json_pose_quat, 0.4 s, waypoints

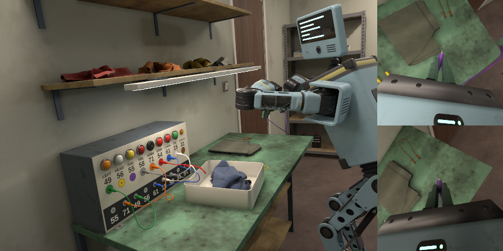R 468 -102 234, 50 -28 -82, -50 -87 -1, 11. L 472 86 233, 49 -28 -82, -50 -87 0, 11. Base. Camera -473 1470 560, 76 -62 -20, -65 -75 -10
{"right": {"position": [0.468, -0.102, 0.234], "rotation": [0.072, 0.921, -0.247, 0.292], "gripper": 0.011}, "left": {"position": [0.472, 0.086, 0.233], "rotation": [0.076, 0.923, -0.246, 0.287], "gripper": 0.011}, "base": [0.000, 0.000, 0.000]}

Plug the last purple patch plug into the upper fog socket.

{"right": {"position": [0.468, -0.101, 0.234], "gripper": 0.000}, "left": {"position": [0.472, 0.086, 0.232], "gripper": 0.000}, "base": [0.018, 0.065, 0.096]}
